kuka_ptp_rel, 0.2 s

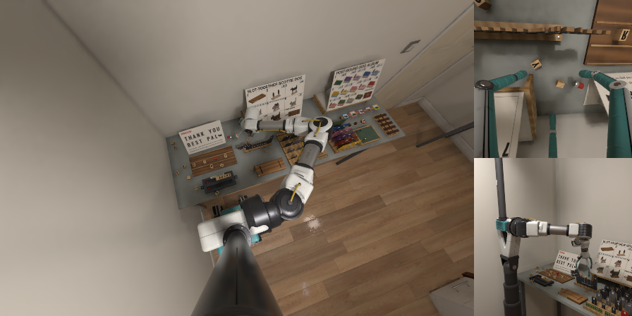R joints 88 54 -113 108 72 -56 -1, 594 -249 89, 20 10 -97, 46 87 19, 127, tips 0 -69 200, 60 35 200, -62 36 200. Torso joints 485. Base. Camera 31 -27 1144, 34 -11 -93, -31 -95 0

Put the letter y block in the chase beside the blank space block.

PTP_REL {A1 0.06, A2 0.07, A3 0.00, A4 -0.01, A5 0.16, A6 -0.08, A7 -0.52}
GRIP(107.5)
SET_thumb({thumb_x 0.0, thumb_y 7.8, thumb_z 0.0})
SET_index({index_x -6.3, index_y -3.7, index_z -0.1})
SET_middle({middle_x 5.6, middle_y -3.2, middle_z 0.0})
